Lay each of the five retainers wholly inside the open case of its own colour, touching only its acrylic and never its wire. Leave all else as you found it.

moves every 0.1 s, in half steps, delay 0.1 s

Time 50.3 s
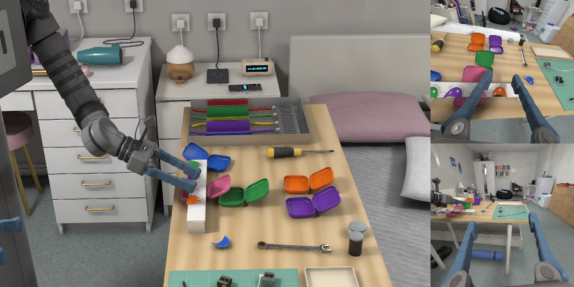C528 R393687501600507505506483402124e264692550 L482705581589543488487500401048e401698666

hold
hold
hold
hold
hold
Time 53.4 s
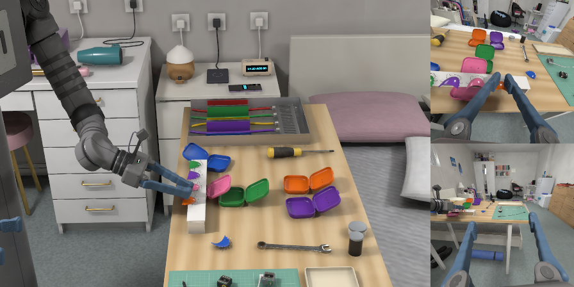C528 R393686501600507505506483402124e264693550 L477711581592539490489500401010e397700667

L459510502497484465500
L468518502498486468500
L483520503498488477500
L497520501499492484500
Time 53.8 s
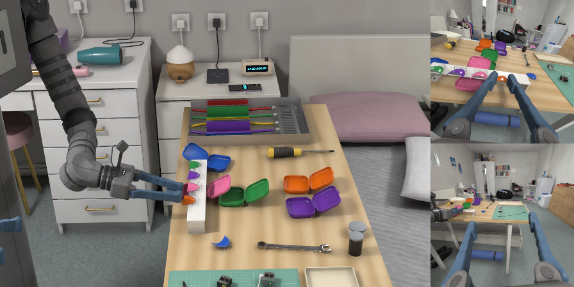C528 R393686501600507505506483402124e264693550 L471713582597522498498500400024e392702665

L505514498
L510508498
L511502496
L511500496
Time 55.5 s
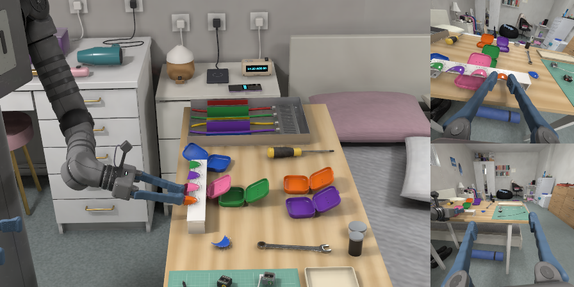C528 R393686501600507505506483402124e264693550 L472713581594534500500500400024e390701661

hold
L497498501500500509500
hold
hold
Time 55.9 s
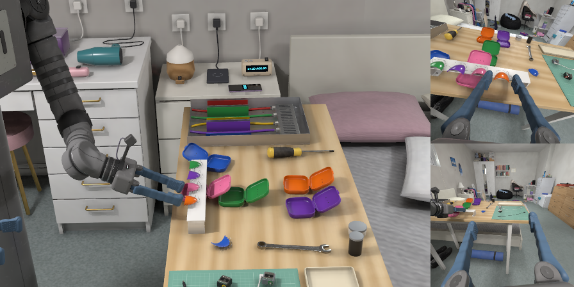C528 R393686501600507505506483402124e264693550 L472713581592540500500500400048e389701660

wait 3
L503510499500502500500
L504518500
L511522501
L517520502500502500500
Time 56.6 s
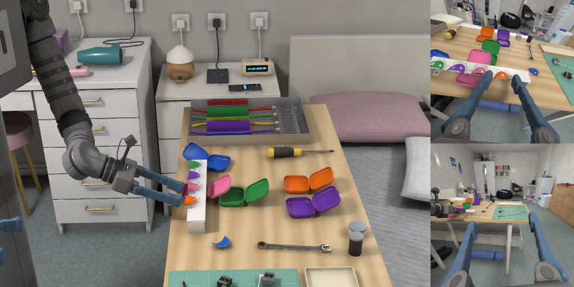C528 R393686501600507505506483402124e264693550 L472714581591541500500500400048e389701661

L518514500
L518508500
L512504499
hold
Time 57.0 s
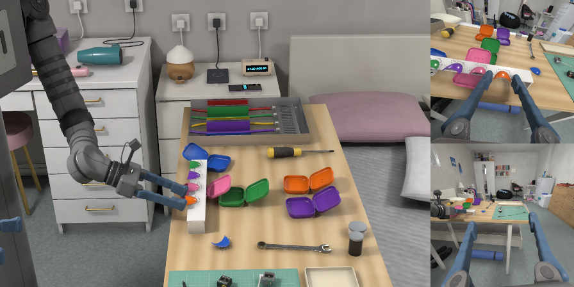C528 R393686501600507505506483402124e264693550 L474716581591540499499500400048e391701661

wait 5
L500500500500500500493
hold
hold
hold
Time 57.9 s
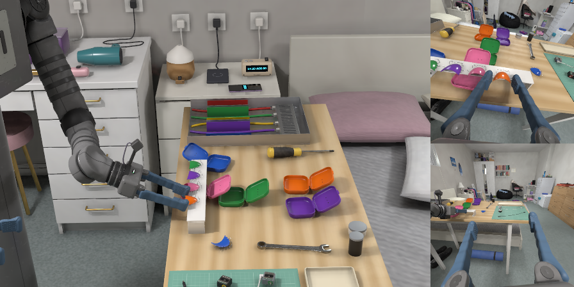C528 R393686501600507505506483402124e264693550 L475717581591541499499500400048e391701661

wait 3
L500500500500500500496
hold
hold
L507478503
L520456510501500503500
L552440525501502507500
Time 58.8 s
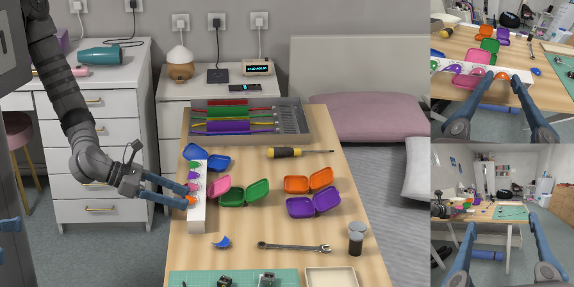C528 R393686501600507505506483402124e264693550 L475715581591541499499500400044e392701661

L583438540502502514500
L611448551500502518500
L626460556500502522500
L632476559500502522500
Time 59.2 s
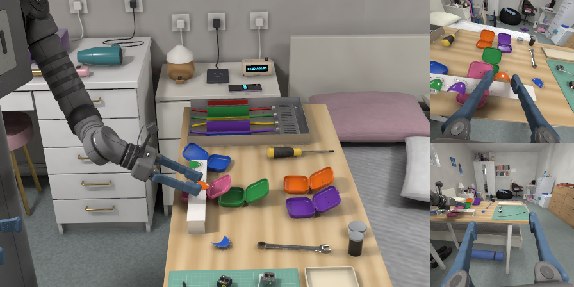C528 R393686501600507505506483402124e264693550 L488706587588547498498500400044e401697663

L634486558500502522500
L636494559500504522500
L636500559500504522500
L635508560500504522500
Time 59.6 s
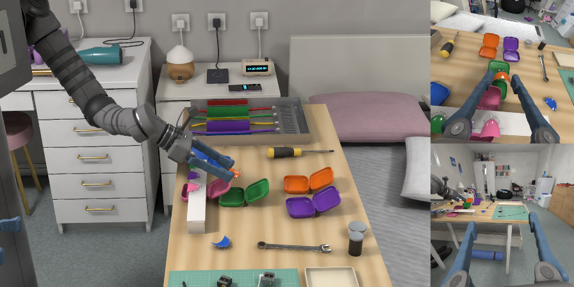C528 R393686501600507505506483402124e264693550 L506704595583556498497501400044e410691665

L633518560499504521500
L632530559498504523500
L625542558499502521500
L607546549499502520500
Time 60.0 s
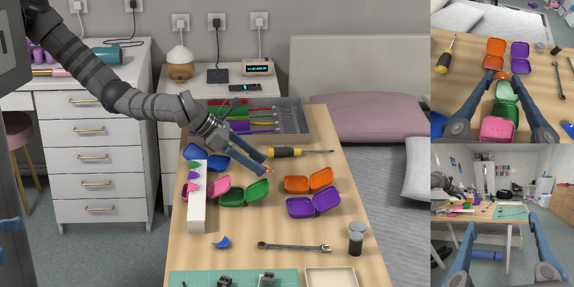C528 R393686501600507505506483402124e264692550 L527707604575566497495501400044e423681667

L585548541499502515500
L558540528
L535532519
L519520511
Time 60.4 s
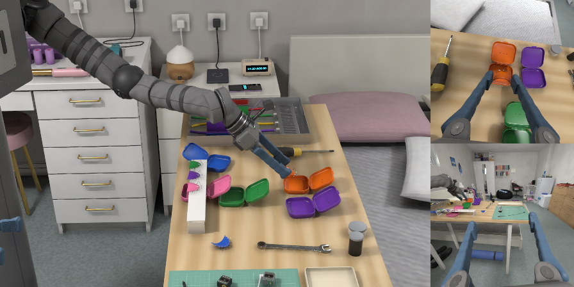C528 R393686501600507505506483402124e264692550 L542714611569573496494500400044e432669665

hold
L504504502502500501500
hold
hold
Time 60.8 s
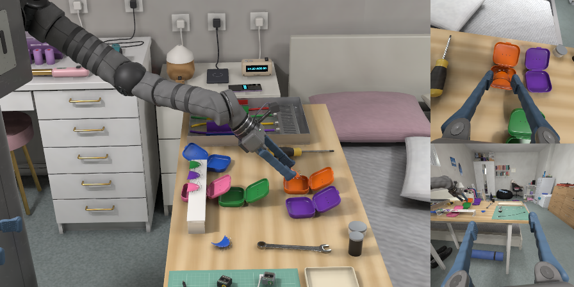C528 R393686501600507505506483402124e264693550 L545716612568573496494500400044e433667665

hold
hold
L504514495500502500500
L508526493
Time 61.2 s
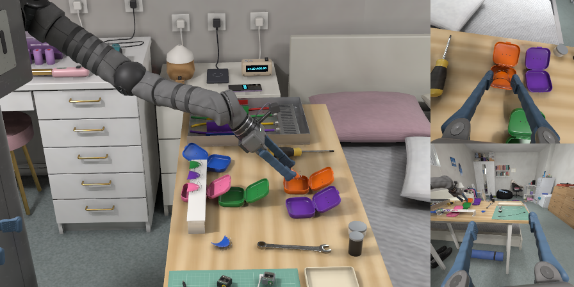C528 R393686501600507505506483402124e264693550 L545716612568573496494500400044e433667665

L510532494
L509528495
L507520499
L504514497
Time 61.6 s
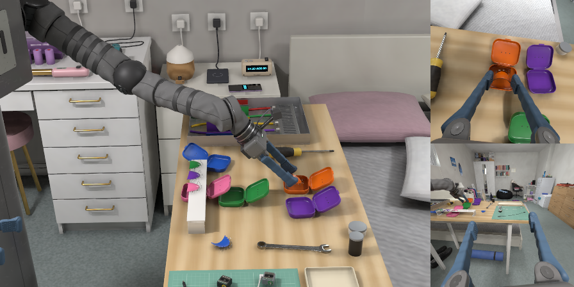C528 R393686501600507505506483402124e264693550 L546721611568573496493500400044e434665662

hold
L501504498
hold
hold
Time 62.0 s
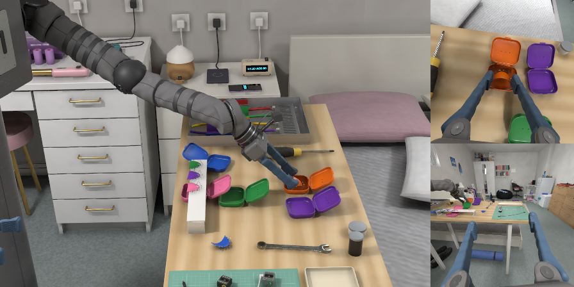C528 R393686501600507505506483402124e264692550 L547722611568573496493500400044e434664661

hold
L500500500500502500510
L500500500500502500504
hold
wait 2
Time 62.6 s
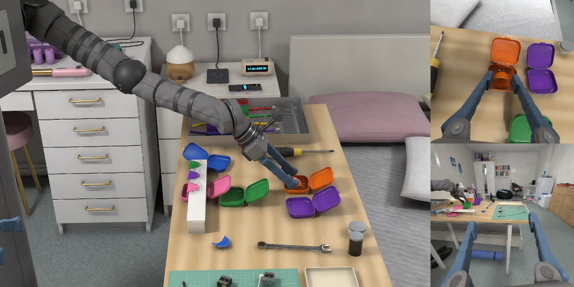C528 R393686501600507505506483402124e264693550 L547722611568573495492500400048e434664661

hold
hold
L499476502
L499456502
L500454500
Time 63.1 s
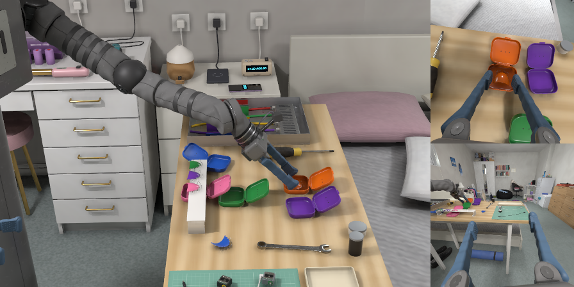C528 R393686501600507505506483402124e264693550 L546721611568573495492500400048e434665662

hold
hold
hold
hold
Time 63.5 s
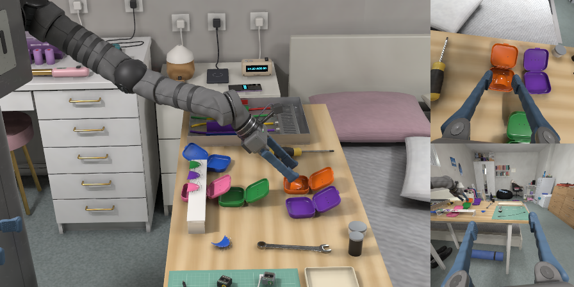C528 R393686501600507505506483402124e264693550 L546716611568573495492500400048e434664663

hold
L484484497500500500540
L461468493499500502540
L427454485500498509540
L399448480501498516533
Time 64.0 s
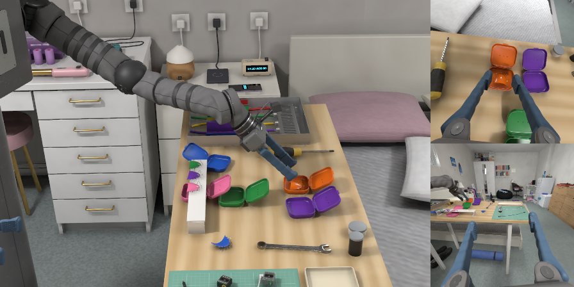C528 R393686501600507505506483402124e264693550 L544714611568573495492500400057e434666664

L376450476500498522500
L364456475501500525500
L359466475502500528500
L360476473505500527500
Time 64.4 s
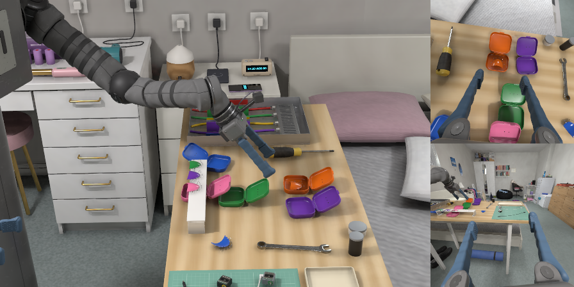C528 R393686501600507505506483402124e264693550 L525706607559580495493499400090e426677664

L374492475504498524500
L397506479503498521500
L427514485
L452518490
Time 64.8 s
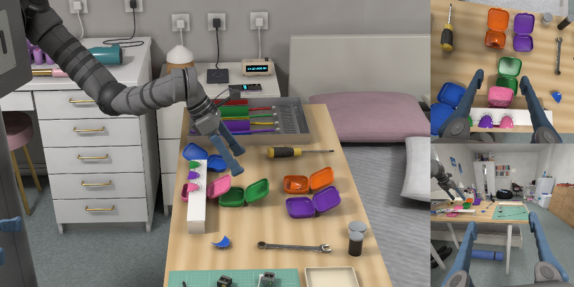C528 R393686501600507505506483402124e264693550 L506704603550587496493499400090e418682658

L474514494502500505500
hold
hold
hold
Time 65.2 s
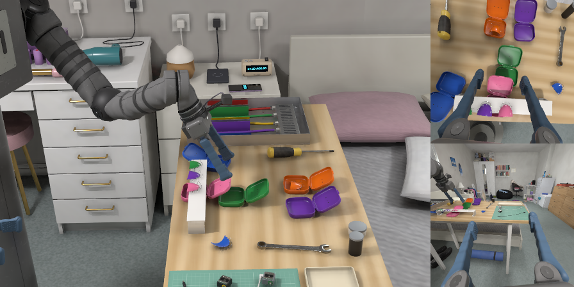C528 R393686501600507505506483402124e264693550 L502706602547588497493500400090e417684658

L498500499
hold
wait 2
L502514501500500487500
L502528501499500475500
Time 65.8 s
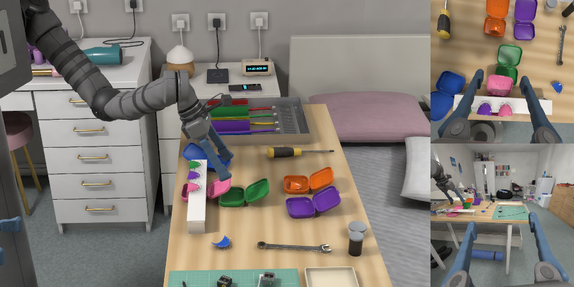C528 R393686501600507505506483402124e264692550 L501706602547588497493500400090e416684658

L502544501498500472500
L500552500498500477500
L501550498
L500544500
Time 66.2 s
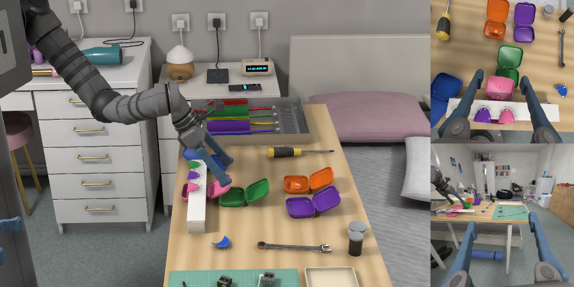C528 R393686501600507505506483402124e264693550 L502713602558581496494500400090e414689665

L500534500
L500524500
hold
hold
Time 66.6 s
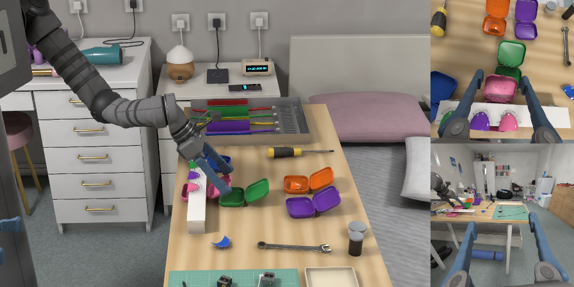C528 R393686501600507505506483402124e264693550 L502718602560580496493500400090e413690667

hold
hold
L500500500498500499486
hold
hold
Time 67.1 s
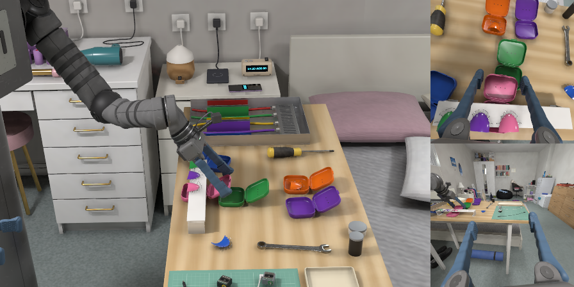C528 R393686501600507505506483402124e264692550 L502718602560580496493500400090e413690667

hold
hold
hold
L500500500500500500495
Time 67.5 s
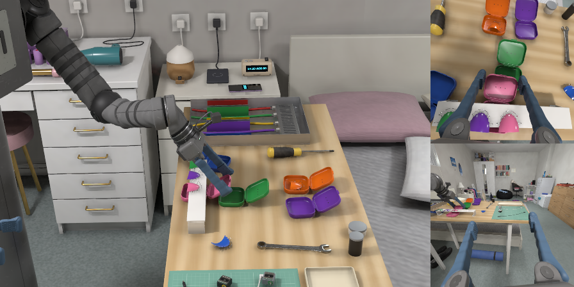C528 R393686501600507505506483402124e264692550 L502718602560580495493499400079e413690668

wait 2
L492500503500498500500
L482500505501496498500
L468500507501494498500
L459502507500490500500
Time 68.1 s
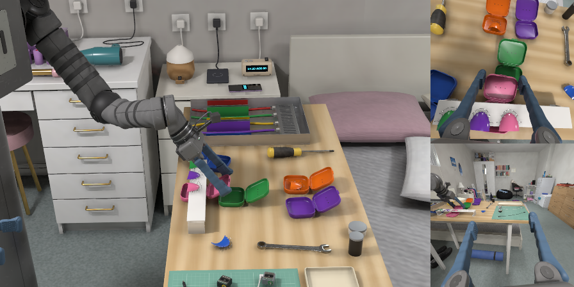C528 R393686501600507505506483402124e264692550 L500718602560580496494499400079e411692668

L459502507502490501500
L466502506502490501500
L478500505
hold
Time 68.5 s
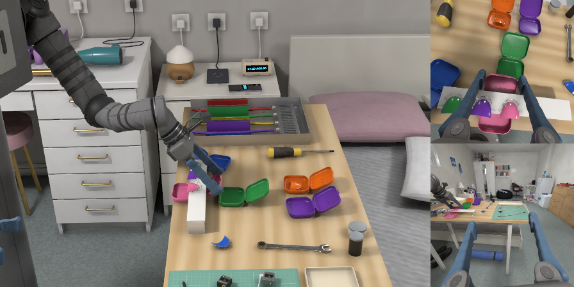C528 R393686501600507505506483402124e264693550 L495719603560580499499500400079e408694667

hold
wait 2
L500500500500500500510
hold
hold
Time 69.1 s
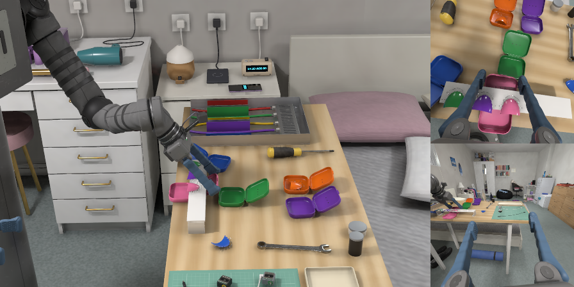C528 R393686501600507505506483402124e264692550 L493718604560580500500500400079e406694666

hold
hold
hold
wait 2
L500486500
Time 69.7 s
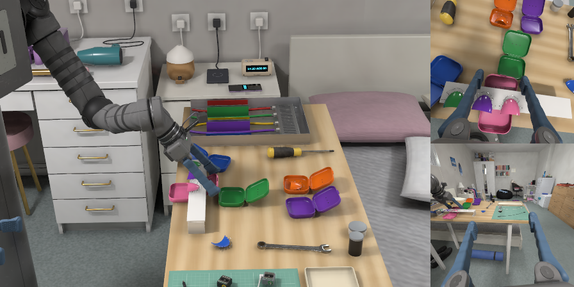C528 R393686501600507505506483402124e264692550 L493718604560580500500500400089e406694666

L500468500
L501446498
L500434500
L500440500
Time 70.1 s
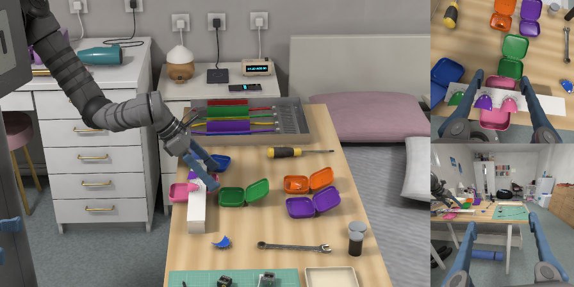C528 R393686501600507505506483402124e264692550 L493712604560580500500500400089e407693664

L500454500
L500474500
L502486501500500500500
hold
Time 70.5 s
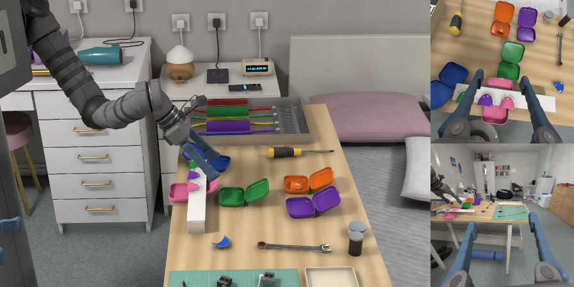C528 R393686501600507505506483402124e264692550 L493706604560580500500500400089e407692662

hold
hold
L494490513500500500460
L485482526501500498460
L473484551500496491460
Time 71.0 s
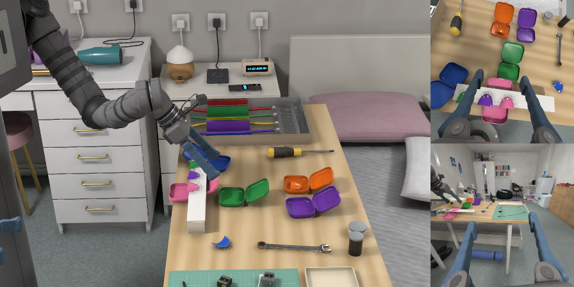C528 R393687501600507505506483402124e264692550 L493705604560580500500500400089e407693662

L463494573502492483462
L457508590500488476500
L453516593502488472500
L457520581502488472500
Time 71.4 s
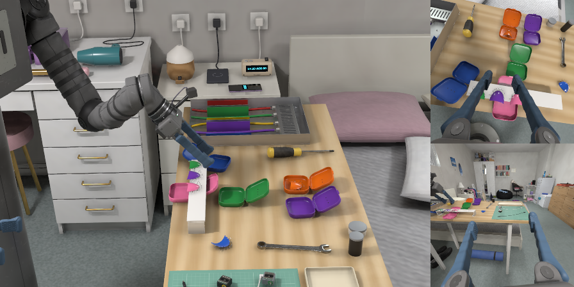C528 R393686501600507505506483402124e264693550 L488704613566575502503500400048e402698669

L464520565502490477500
L476518546502492483500
L485514531
L491510518
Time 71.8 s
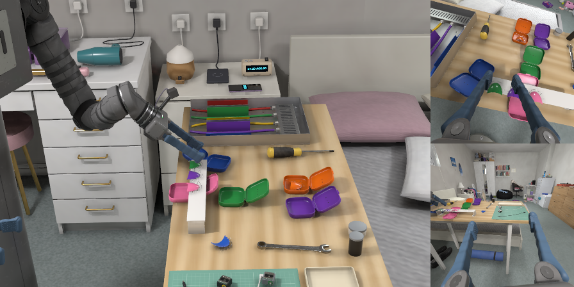C528 R393686501600507505506483402124e264693550 L482707625576565507509500400048e394704685

hold
hold
hold
hold
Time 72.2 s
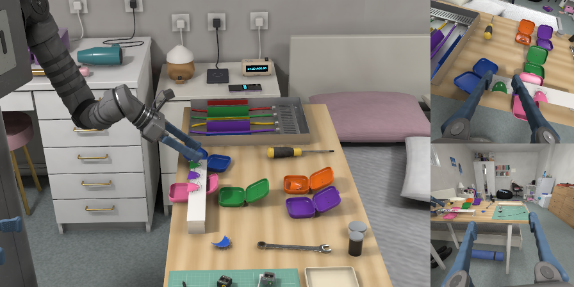C528 R393686501600507505506483402124e264692550 L481708627576564507510500400048e393704686

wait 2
L500504500500500500463
L500508500
L499514502
L499516502
L499516502500502500500
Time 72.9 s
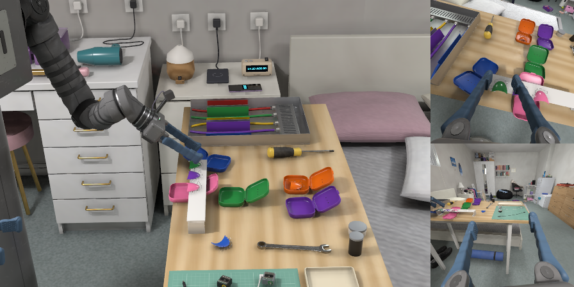C528 R393686501600507505506483402124e264692550 L481710627576564507510500400043e393704687

L500516500
L500518500
L500520500
L497516501
